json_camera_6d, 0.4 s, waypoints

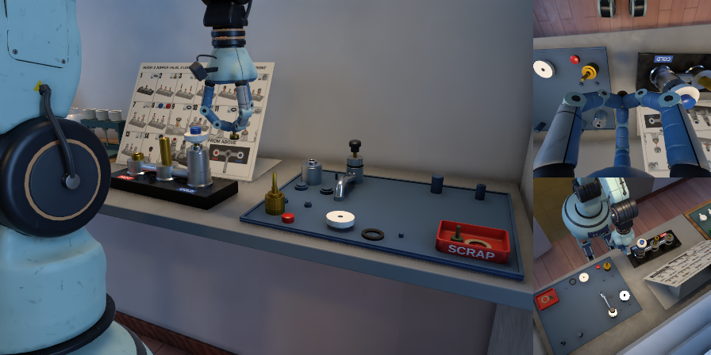R -61 -87 733, 3 95 32, -50 -26 82, 1, tips 0 -8 132, 7 4 132, -8 5 132. Base. Camera 308, -2 -95 -32
{"arm": {"position": [-0.061, -0.087, 0.733], "rotation": [-0.866, 0.188, -0.464, -0.500, -0.264, 0.825], "gripper": 0.001, "thumb": [0.000, -0.008, 0.132], "index": [0.007, 0.004, 0.132], "middle": [-0.008, 0.005, 0.132]}, "base": [0.000, 0.000, 0.000]}

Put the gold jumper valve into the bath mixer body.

{"arm": {"position": [-0.196, -0.126, 0.778], "rotation": [-0.865, 0.179, -0.468, -0.501, -0.270, 0.822], "gripper": 0.000, "thumb": [0.000, -0.003, 0.129], "index": [0.001, 0.001, 0.128], "middle": [-0.002, 0.001, 0.128]}, "base": [0.000, 0.000, 0.000]}
